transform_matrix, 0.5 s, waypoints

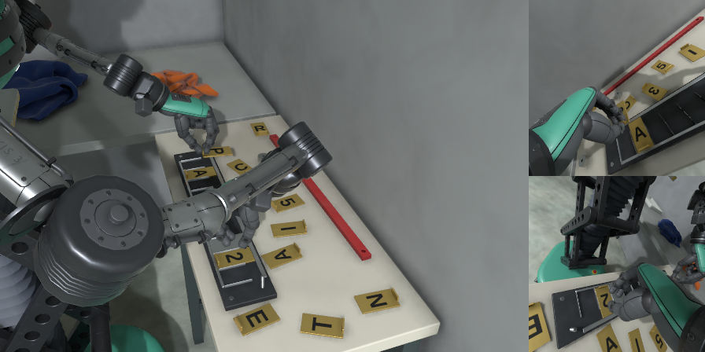R 373 -150 58, -2 0 -100, -72 70 2, 11, tips 15 34 124, 24 60 126, 7 60 125, -10 40 66, -21 39 60. L 381 138 69, 17 -1 -99, -99 0 -17, 0, tips 15 -39 123, 23 -51 125, 6 -52 124, -10 -42 57, -22 -41 51. Camera 228 -741 608, 26 78 -57, 95 -32 0
right matrix: -0.696 -0.717 -0.022 0.373 -0.718 0.696 0.000 -0.150 0.016 0.016 -1.000 0.058; gripper: 0.011; thumb: 0.015 0.034 0.124; index: 0.024 0.060 0.126; middle: 0.007 0.060 0.125; ring: -0.010 0.040 0.066; little: -0.021 0.039 0.060
left matrix: -0.005 -0.986 0.167 0.381 -1.000 0.004 -0.006 0.138 0.006 -0.167 -0.986 0.069; gripper: 0.000; thumb: 0.015 -0.039 0.123; index: 0.023 -0.051 0.125; middle: 0.006 -0.052 0.124; ring: -0.010 -0.042 0.057; little: -0.022 -0.041 0.051

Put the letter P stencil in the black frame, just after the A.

right matrix: -0.994 0.108 -0.006 0.418 0.108 0.994 0.008 -0.152 0.007 0.008 -1.000 0.057; index: 0.023 0.061 0.125; little: -0.021 0.039 0.059
left matrix: -0.003 -0.970 0.243 0.338 -1.000 0.003 -0.002 0.086 0.001 -0.243 -0.970 0.042; thumb: 0.017 -0.052 0.118; index: 0.021 -0.044 0.122; middle: 0.006 -0.046 0.121; ring: -0.010 -0.043 0.056; little: -0.021 -0.041 0.051
